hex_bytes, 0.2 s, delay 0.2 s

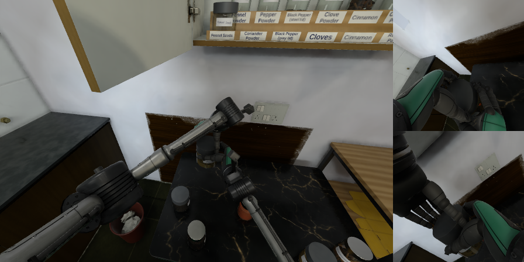R 50 425 450, -74 26 62, 64 -1 77, 85, tips 15 -7 124, 22 92 125, 4 94 126, -12 94 122, -27 88 109. L 50 393 453, 0 100 0, 51 0 -86, 85, tips 15 5 125, 20 -94 125, 3 -95 125, -13 -91 122, -28 -89 109. Base. Head 0 36. Camera 1469, 0 59 81, 100 0 0

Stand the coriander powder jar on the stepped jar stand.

80080080080080080045A80080080080080080080080080080080080080080080080080080080080080045F80080080080080080080080080080080080080080080080F806812800800
